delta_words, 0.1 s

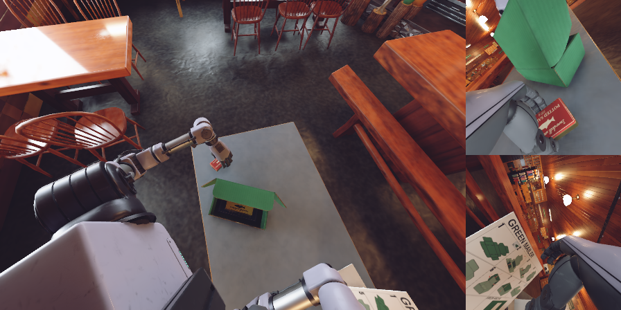R 391 524 -290, 32 67 -67, 90 -44 -2, 79, tips 15 0 124, 25 93 125, 5 94 125, -15 94 122, -38 92 108. L -65 766 302, 2 100 -2, -71 3 71, 52, tips 15 -9 125, 23 -76 125, 5 -76 126, -13 -76 122, -33 -69 109. Base. Head 51 66. Camera 1615, 0 91 41, 100 0 0

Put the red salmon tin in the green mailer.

R right 0 open 1t500500500i500500500m500500500r500501500l500500500 L left 4 up 9 away 5 ccw 9 tipright 1 close 15t503456488i498525493m500516496r500507499l500500500 B500500500
